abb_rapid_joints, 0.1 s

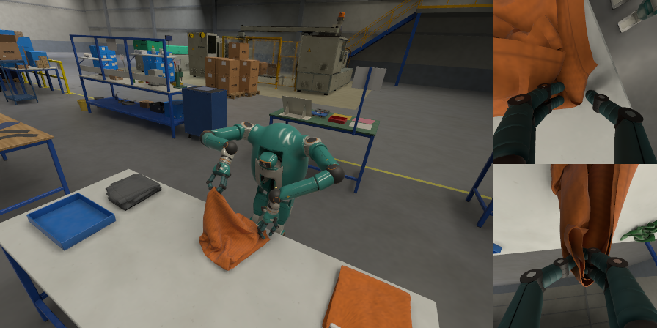R joints 97 40 -64 88 53 -77 -21, 654 -37 287, 70 8 -71, -4 100 7, 0, tips 0 -4 141, 12 6 144, -12 6 144. L joints 89 59 -93 98 84 -59 29, 498 191 27, 11 -6 -99, -85 51 -13, 31, tips 0 25 146, 12 -23 146, -12 -24 146. Torso joints 471. Base. Camera 1376 554 909, -77 -45 -45, -52 85 5
T_ROB_R: MoveAbsJ [97.4,40.2,-63.6,87.5,52.8,-77.5,-21.5], vmax, fine, tool0;
T_ROB_R: g_MoveTo 0.0;
T_ROB_R: Set_thumb [0.0,-4.3,141.1];
T_ROB_R: Set_index [11.5,6.4,144.1];
T_ROB_R: Set_middle [-11.5,6.4,144.5];
T_ROB_L: MoveAbsJ [89.2,58.9,-93.2,98.4,84.3,-59.5,29.3], vmax, fine, tool0;
T_ROB_L: g_MoveTo 31.4;
T_ROB_L: Set_thumb [0.0,24.9,145.6];
T_ROB_L: Set_index [11.5,-23.5,146.3];
T_ROB_L: Set_middle [-11.5,-23.9,146.4];
Set_torso [471.0];
Set_base [0.0,0.0,0.0];

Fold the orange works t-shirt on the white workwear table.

T_ROB_R: Set_thumb [0.0,15.4,129.0];
T_ROB_R: Set_index [11.5,-11.3,134.9];
T_ROB_R: Set_middle [-11.5,-12.4,134.5];
T_ROB_L: MoveAbsJ [89.0,58.7,-93.2,98.3,84.1,-59.4,29.4], vmax, fine, tool0;
T_ROB_L: g_MoveTo 31.3;
T_ROB_L: Set_thumb [0.0,25.5,145.4];
T_ROB_L: Set_index [11.5,-23.6,146.3];
T_ROB_L: Set_middle [-11.5,-24.5,146.3];
Set_base [0.1,0.0,0.0];
